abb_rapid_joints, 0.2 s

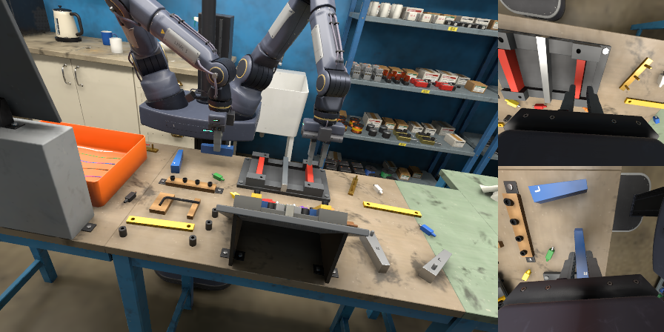R joints -28 59 30 91 -46 61 -14, 359 140 69, 0 0 -100, -100 -9 0, 20. L joints 33 17 -1 108 -19 38 -20, 387 440 80, 14 0 -99, -5 100 0, 21. Torso joints 581. Base. Camera 1128 301 487, -85 -6 -52, -13 99 10
T_ROB_R: MoveAbsJ [-28.5,59.0,30.4,91.1,-45.6,61.3,-14.1], vmax, fine, tool0;
T_ROB_R: g_MoveTo 20.3;
T_ROB_L: MoveAbsJ [33.4,16.7,-0.9,107.9,-18.7,38.4,-19.9], vmax, fine, tool0;
T_ROB_L: g_MoveTo 21.0;
Set_torso [581.4];
Set_base [0.0,0.0,0.0];

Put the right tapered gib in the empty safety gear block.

T_ROB_R: MoveAbsJ [-29.7,58.0,31.7,87.5,-43.5,65.2,-9.9], vmax, fine, tool0;
T_ROB_R: g_MoveTo 0.0;
T_ROB_L: MoveAbsJ [32.4,17.0,-4.3,103.5,-18.0,42.7,-9.9], vmax, fine, tool0;
T_ROB_L: g_MoveTo 18.0;
Set_base [0.2,0.1,0.0];
